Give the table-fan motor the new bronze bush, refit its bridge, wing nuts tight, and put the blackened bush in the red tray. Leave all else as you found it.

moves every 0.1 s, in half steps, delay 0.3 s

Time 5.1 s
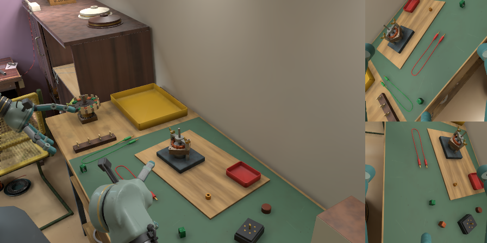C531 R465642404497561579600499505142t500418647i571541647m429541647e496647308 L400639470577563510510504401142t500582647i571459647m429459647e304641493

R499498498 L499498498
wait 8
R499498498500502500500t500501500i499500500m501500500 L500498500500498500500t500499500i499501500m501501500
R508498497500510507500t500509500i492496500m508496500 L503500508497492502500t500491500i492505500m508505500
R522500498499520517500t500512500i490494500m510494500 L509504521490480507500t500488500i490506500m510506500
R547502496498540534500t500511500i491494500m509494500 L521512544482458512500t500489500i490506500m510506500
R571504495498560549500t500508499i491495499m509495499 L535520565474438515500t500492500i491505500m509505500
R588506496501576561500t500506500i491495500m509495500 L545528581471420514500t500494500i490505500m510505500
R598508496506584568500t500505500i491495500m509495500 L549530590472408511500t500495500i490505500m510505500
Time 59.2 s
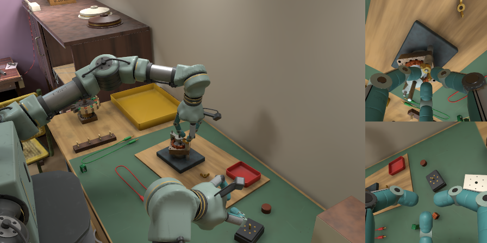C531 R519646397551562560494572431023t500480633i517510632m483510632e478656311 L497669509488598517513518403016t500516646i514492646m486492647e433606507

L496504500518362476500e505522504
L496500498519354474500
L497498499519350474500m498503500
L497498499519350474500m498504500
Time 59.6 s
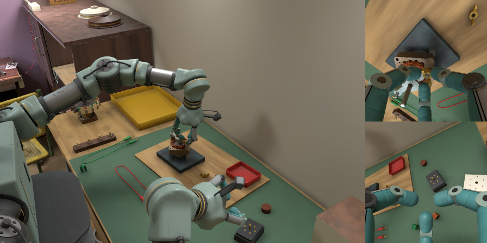C531 R519646397551562560494572431023t500480633i517510632m483510632e478656311 L496672510487598517546521414017t500516646i514492647m487489647e433608508

L497498499519350474500
L497498499519350474500m498505500
L497498499520350475500
L497498499520350475500
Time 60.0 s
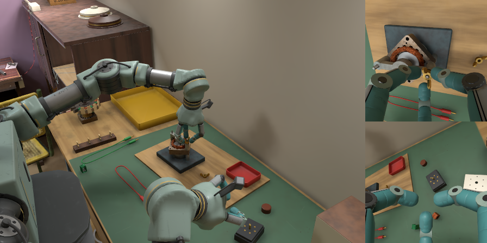C531 R519646397551562560494572431023t500480633i517510632m483510632e477656311 L496672510487598516598515490017t500516646i514492647m486489647e433611510

L497498499520350475500m498505499
L498498501519350474500
L498498501519350474500e507526500
L499498503519350474500
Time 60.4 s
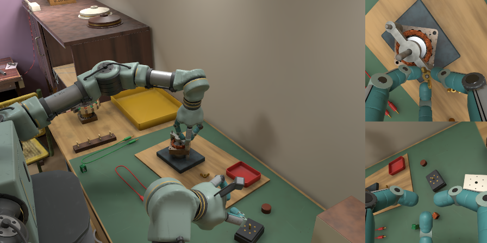C531 R519646397551562560494572431023t500480633i517510632m483510632e477656311 L496672510487598516581501559017t500516646i514492647m486491647e433612510

L497498502520348475500
L498496504521348474500
L498496504521348474500
L498496504520350475500m498504501
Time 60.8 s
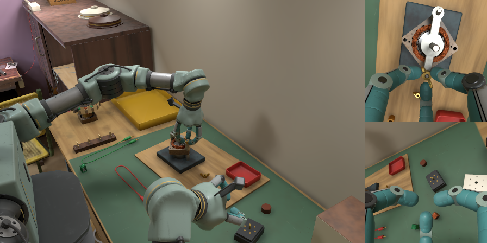C531 R519646397551562560494572431023t500480633i517510632m483510632e478656311 L496673510487598516510485598016t500516646i514492647m486492646e433615511

L495496503519350474500
L495496503519352474500
L495496503520354475500
L496490500516368478500
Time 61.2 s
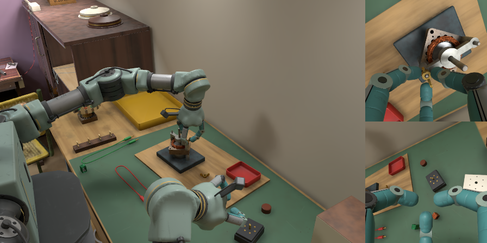C531 R519646397551562560494572431023t500480633i517510632m483510632e478656311 L496673510487598516431479570017t500516646i514492647m485492647e434618512

L499484498514390481500m500504499
L498474497508438490500
L498468494502482496500m501503498
L498472497500506500500
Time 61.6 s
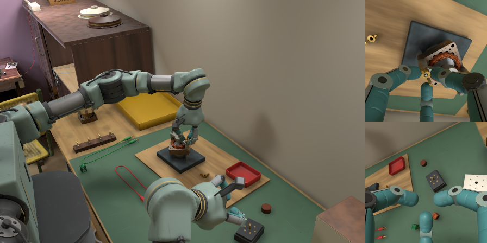C531 R519646397551562560494572431023t500480633i517510632m483510632e478656311 L496672510487598516401489490017t500516646i514492647m484492648e434621512

L498484497498510501500m501499499
Lm501497501
Lm501497501
hold
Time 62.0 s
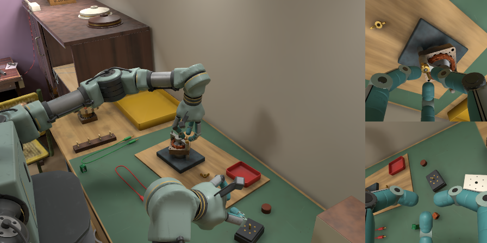C531 R519646397551562560494572431023t500480633i517510632m483510632e478656311 L497668509488598517402491482016t500516646i514492647m485495646e434619511

hold
L496498500496534505500
L496498500490570511500
L497498502488608518500
L497498502484630522500
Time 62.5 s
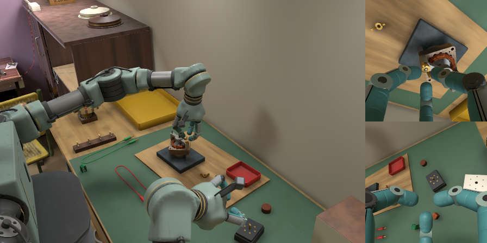C531 R519646397551562560494572431023t500480633i517510632m483510632e478656311 L497668509487598516402490484016t500516646i514492647m486492647e435618510

L497496499482642524500
L497496499480648525500
L496498500480650525500
L496498500480652525500
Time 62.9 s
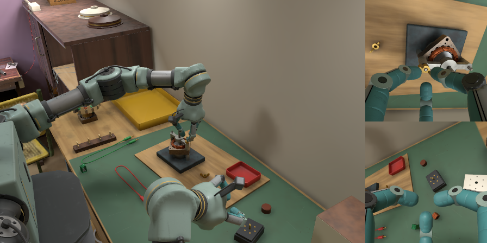C531 R519646397551562560494572431023t500480633i517510632m483510632e478656311 L497668509487598517407482533016t500516646i514492647m486492647e434616510

L496498500480650525500
L496498500480650525500
L497496502480650525500
L497498502480652525500
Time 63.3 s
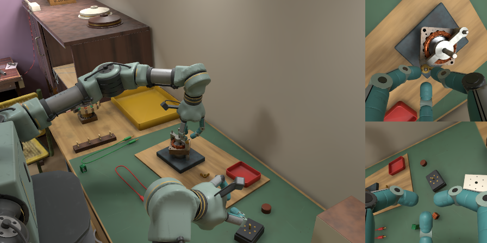C531 R519646397551562560494572431023t500480633i517510632m483510632e478656311 L497668509487598516465480592016t500516646i514492647m486492647e434613510

L496498500480652525500
L497498499480650525500
L496498500482650524500
L496498500482650524500e507498493
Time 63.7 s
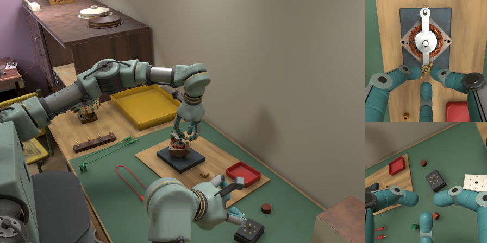C531 R519646397551562560494572431023t500480633i517510632m483510632e478656311 L497668509487598516548492587016t500516646i514492647m486492647e434610509

L497496502480650525500
L497496502481650526500
L496498500481652526500
L497498499480652525500
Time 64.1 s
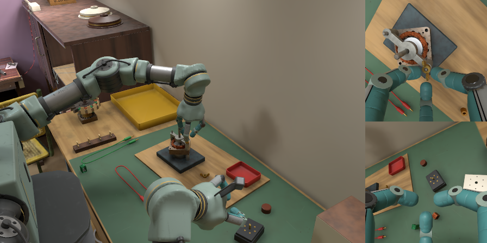C531 R519646397551562560494572431023t500480633i517510632m483510632e478656311 L497668509488598516597509521016t500516646i514492647m486492647e433608508

L497498499480652525500
L496498500480650525500
L496498500480650525500
L496498500480650525500
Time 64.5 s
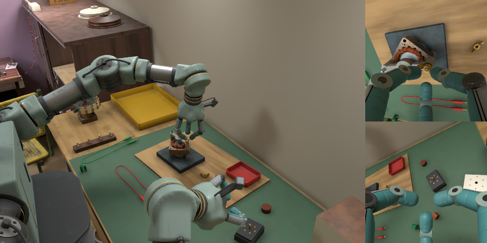C531 R519646397551562560494572431023t500480633i517510632m483510632e478656311 L497668509487598517570521432016t500516646i514492647m486492647e434606507

L496502500480646525500
L495506503484632522500
L493518504e505520504
L492528505498526504500e504526509
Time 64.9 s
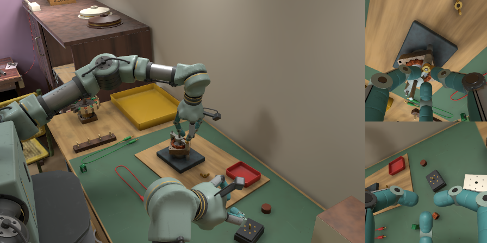C531 R519646397551562560494572431023t500480633i517510632m483510632e478656311 L497668509487598516493516401016t500516646i514492647m486492647e433605506

L492526505505454492500
L495514503512400482500t500501501
L497504502516368478500
L498500501520354475500
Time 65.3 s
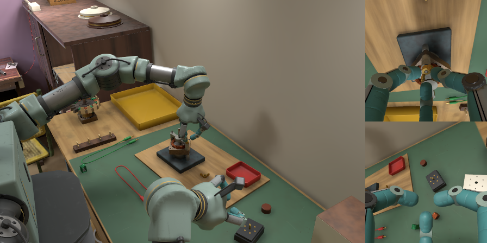C531 R519646397551562560494572431023t500480633i517510632m483510632e478656311 L496671510487598517452509413016t500516646i514492647m486492647e433607508

L498498501519350474500
L498498501519350474500
L497498502519350474500
L497498502520350475500t500499500
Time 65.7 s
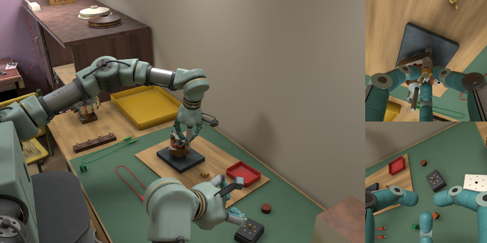C531 R519646397551562560494572431023t500480633i517510632m483510632e478656311 L496672510487598517510518402017t500517647i514492647m486492647e433608508

L497498502520348475500
L497498502520348475500t500499499
L497498502520348473500
L495496503520348473500
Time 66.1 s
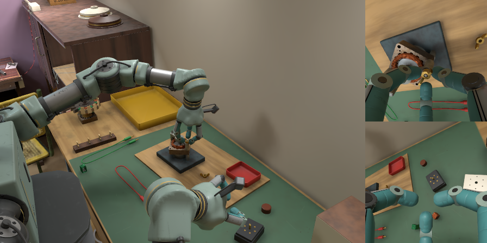C531 R519646397551562560494572431023t500480633i517510632m483510632e478656311 L496672510487598516582520446017t500517647i514492647m486492647e433609509

L496496500520350475500
L496496500520350475500t500498499
L496498500520350475500
L496498500519348474500
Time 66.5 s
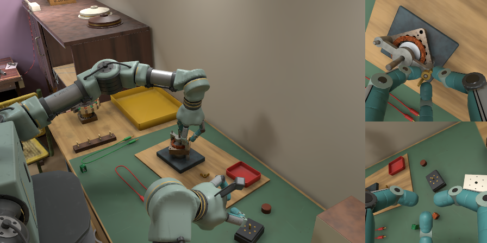C531 R519646397551562560494572431023t500480633i517510632m483510632e478656311 L496672510488598517592505538017t500517647i514492647m486492647e433611510

L496498500519348474500
L494496499519348474500t500497499e506524501
L494496499520350475500
L494496499520350475500
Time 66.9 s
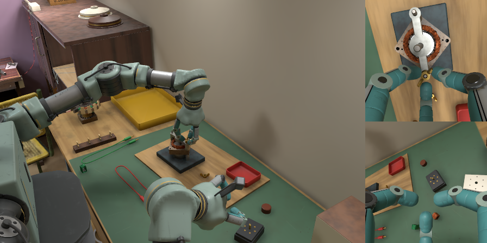C531 R519646397551562560494572431023t500480633i517510632m483510632e478656311 L496672510487598517542490590017t500517647i514492647m486492647e433613510

L494496499520350475500
L496498498519348474500
L496498498519348474500
L496496498519352474500
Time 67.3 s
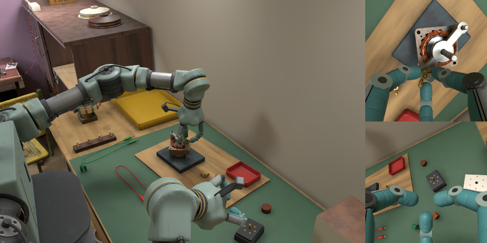C531 R519646397551562560494572431023t500480633i517510632m483510632e477656311 L496672510487598517459480589017t500517647i514492647m486492647e433616511

L498492497516366478500t500497499
L500486496514388481500
L500476493508438490500
L502468492502482496500
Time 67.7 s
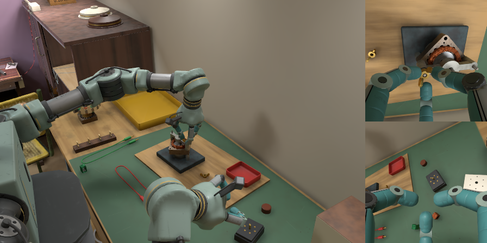C531 R519646397551562560494572431023t500480633i517510632m483510632e477656311 L496672511487598517405484525017t500517647i514492647m486492647e433618512

L501472494500508500500
L499484498498510501500t500501501
Lt500502501
hold
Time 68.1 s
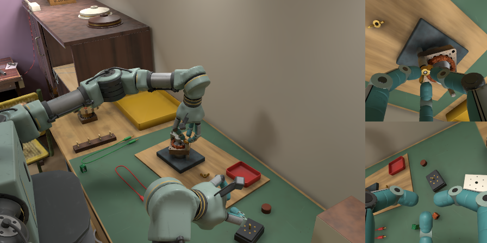C531 R519646397551562560494572431023t500480633i517510632m483510632e477656311 L496669510487598516403491480016t500515646i514492647m486492647e434618511

hold
Lt500501500
L497496499498518504500
L497496499494552509500
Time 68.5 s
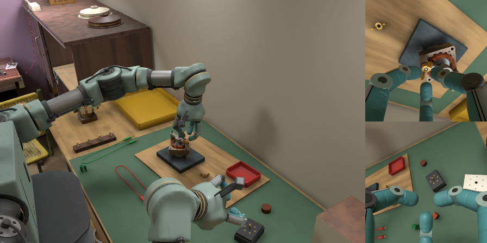C531 R519646397551562560494572431023t500480633i517510632m483510632e477656311 L497667509487598516402490484016t500516647i514492647m486492647e434617510

L496496500488590515500
L496498500484622520500
L496498500482640524500
L497498502480648525500
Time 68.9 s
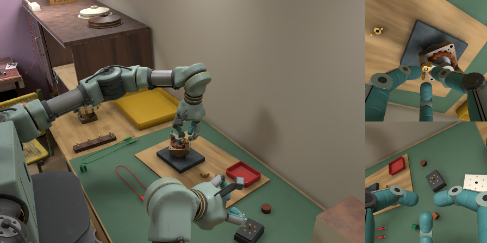C531 R519646397551562560494572431023t500480633i517510632m483510632e477656311 L497667509487598517401486507017t500517647i514492647m486492647e435616510

L497498499480652525500e503490491
L496498500480652525500
L496498500480654525500
L497498502480654525500
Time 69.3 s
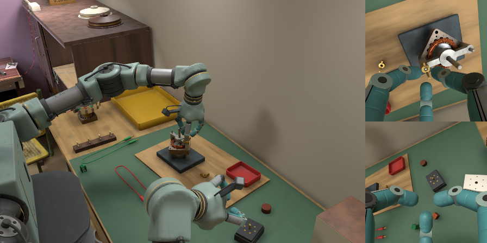C531 R519646397551562560494572431023t500480633i517510632m483510632e477656311 L497667509487598517431479569017t500517647i514492647m486492647e434613510

L496498500481654526500
L497498499481654526500
L496498500481654526500
L497496502479654526500
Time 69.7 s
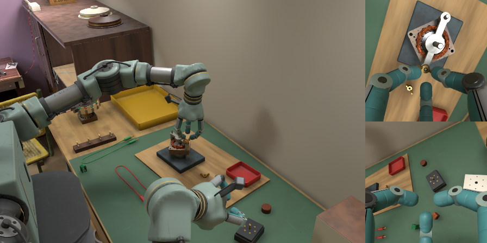C531 R519646397551562560494572431023t500480633i517510632m483510632e477656311 L497667509488598517511485598017t500517647i514492647m486492647e434611509

L497498502479654526500
L496498500479652526500
L496498500480652525500
L496496500480654525500
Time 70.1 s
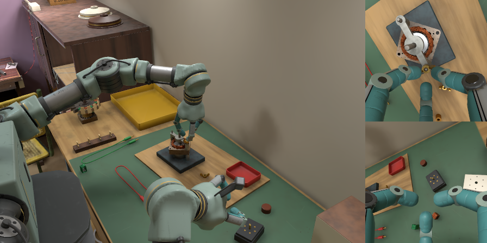C531 R519646397551562560494572431023t500480633i517510632m483510632e477656311 L497667509487598517583501555017t500517647i514492647m486492647e434608508

L496498500480654525500
L497498499480654525500e506502491
L496498500481654526500
L497498499480654525500
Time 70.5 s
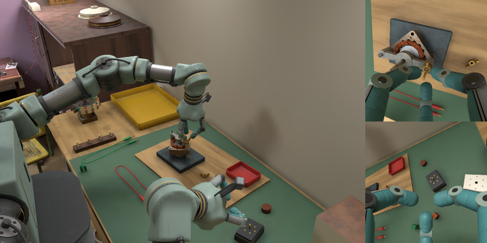C531 R519646397551562560494572431023t500480633i517510632m483510632e477656311 L497667509487598516595517472017t500517647i514492647m486492647e434606507

L496496500480654525500
L496496500480654525500
L495504503482640524500
L495516503486614519500
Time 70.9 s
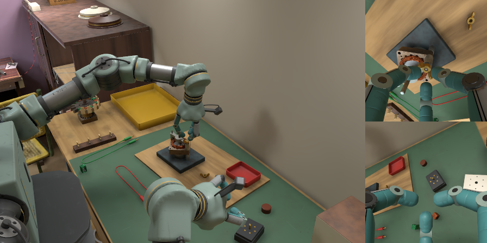C531 R519646397551562560494572431023t500480633i517510632m483510632e478656311 L497667509488598516527519406017t500517647i514492647m486492647e433605507

L493524504492560510500
L492526505500494500500
L493518504510430489500
L495508503514386481500
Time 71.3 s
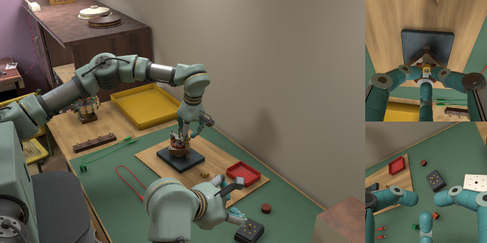C531 R519646397551562560494572431023t500480633i517510632m483510632e478656311 L497669509488598517463511408017t500517647i514492647m486492647e433605506

L496502500518362476500
L495500503519352474500i499498500
L495500503519348474500e505520504
L495498503519346474500i497497499
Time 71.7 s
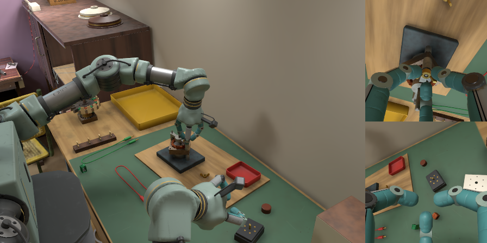C531 R519646397551562560494572431023t500480633i517510632m483510632e478656311 L496672510487598516499516401017t500517647i516494647m486492647e433607508

L494498502519346474500
L494496502520346475500i496496499
L494496499520346475500
L494496499520346475500i496496499
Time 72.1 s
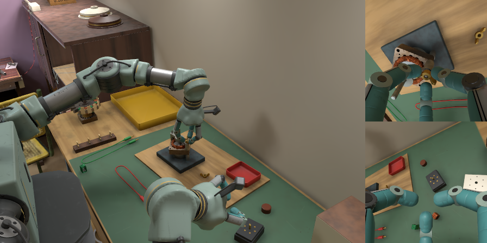C531 R519646397551562560494572431023t500480633i517510632m483510632e478656311 L497672510488598516582519445018t500517647i516494647m486492647e433609509

L496498498520346473500
L496498498520346473500i496497499
L496496498520346473500i496497499
L496496498519346474500e507524500
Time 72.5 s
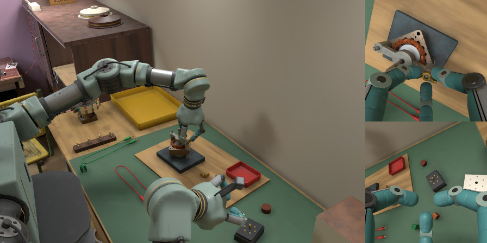C531 R519646397551562560494572431023t500480633i517510632m483510632e478656311 L496672510487598516598510518018t500517647i516492647m486492647e433610509

L496498498519346474500i496498499
L496500498519346474500
L498498497519346474500
L498498497519346474500
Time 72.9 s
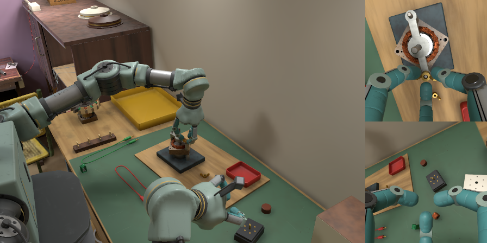C531 R519646397551562560494572431023t500480633i517510632m483510632e478656311 L496672510488598517549491587017t500517647i515491646m486492647e433612510

L499498498519346474500i496498500
L499498498519346474500
L500498500520346475500
L498500501520346475500
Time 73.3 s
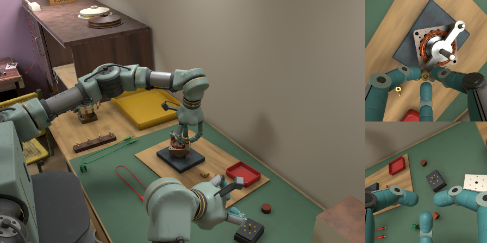C531 R519646397551562560494572431023t500480633i517510632m483510632e478656311 L496672510488598516465480591017t500517647i514492646m486492647e433615511

L498496501520354475500
L498492501518368476500
L500482500512408482500i498497500
L501472497505460492500
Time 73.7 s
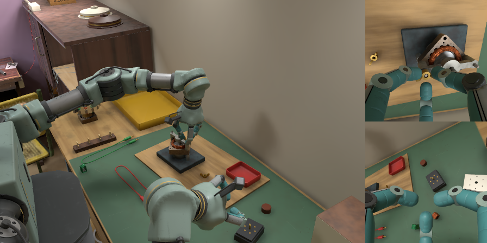C531 R519646397551562560494572431023t500480633i517510632m483510632e478656311 L496672510487598516403484520016t500517647i513492646m486492647e434618511

L501468497500496500500
L499476498498510501500i498498499
Li501501500
L497494499i502502500
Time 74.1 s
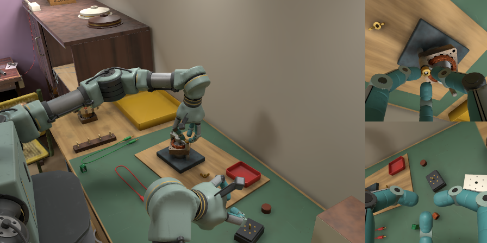C531 R519646397551562560494572431023t500480633i517510632m483510632e478656311 L497669509487598516402490482017t500517647i513490647m486492647e434618511

Li503502500
hold
L497498499500506500500
L496498500496534505500
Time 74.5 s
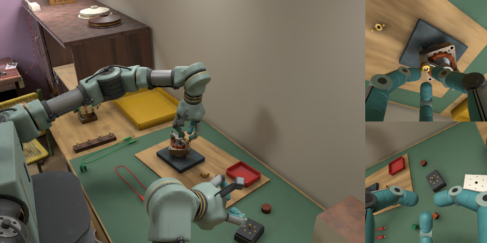C531 R519646397551562560494572431023t500480633i517510632m483510632e478656311 L497667509487598516401490486017t500517647i513491646m486492647e434616510

L496498500491568513500
L496498500486604519500
L496498500484628522500
L497498499482642524500e506496491
L496498500480648525500
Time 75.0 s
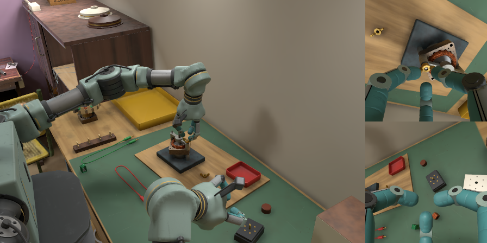C531 R519646397551562560494572431023t500480633i517510632m483510632e478656311 L497667509488598517401487502017t500517647i514491646m486492647e434616510

L497498499480650525500
L497498502480652525500
L496498500480652525500
L496498500480652525500
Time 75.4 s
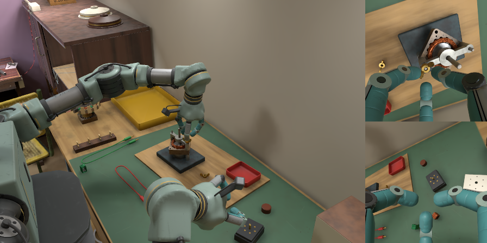C531 R519646397551562560494572431023t500480633i517510632m483510632e477656311 L497667509487598517431479570017t500517647i514491646m486492647e434614510

L496498500480650525500
L496498500480650525500
L496498500481650526500
L497498502480652525500
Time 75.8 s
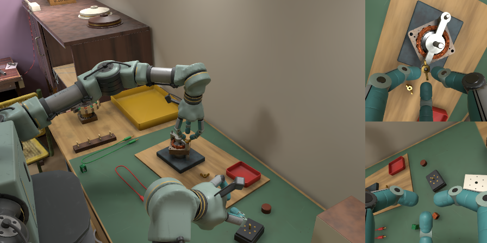C531 R519646397551562560494572431023t500480633i517510632m483510632e477656311 L497667509487598516510485598017t500517647i514491646m486492647e434611509

L496498500480652525500
L497498502480652525500
L496498500480650525500
L497498499480650525500
